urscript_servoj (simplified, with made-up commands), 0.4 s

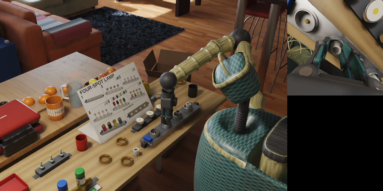R joints 132 48 61 135 -67 -75 52, 499 -139 77, 0 0 -100, 42 -91 1, 37. Torso joints 492. Base. Camera -328 1010 1120, 55 -64 -54, -76 -65 -1
servoj([2.3094, 0.8352, 1.0721, 2.3497, -1.1713, -1.3137, 0.9067])
rq_move(172)
set_torso([0.492])
set_base([0.000, 0.000, 0.0000])

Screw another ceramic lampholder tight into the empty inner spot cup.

servoj([2.2214, 0.8658, 1.1686, 2.3512, -1.2022, -1.3761, 0.0937])
set_torso([0.493])
set_base([0.000, 0.000, -0.0001])
